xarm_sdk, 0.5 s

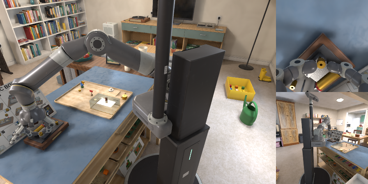R 310 639 873, 0 1 -100, 19 98 1, 18, tips 0 -22 157, 30 123 158, 0 20 160, -30 121 160. Base. Camera -539 561 1566, 72 -45 -54, -53 -85 0
arm.set_servo_cartesian([309.7, 638.8, 873.0, 179.7, 0.1, 168.8])
arm.set_gripper_position(102)
arm.move_thumb(0.0, -21.8, 157.5)
arm.move_index(30.3, 123.2, 158.4)
arm.move_middle(0.0, 19.8, 159.6)
arm.move_ring(-30.3, 121.1, 160.2)
base.move(0.0, 0.0, 0.0)

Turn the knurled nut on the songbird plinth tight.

arm.set_servo_cartesian([308.7, 637.6, 873.0, 179.9, 0.3, 229.1])
arm.move_thumb(0.0, -22.2, 157.8)
arm.move_index(30.3, 124.5, 156.8)
arm.move_middle(0.0, 19.1, 159.4)
arm.move_ring(-30.3, 125.3, 156.1)
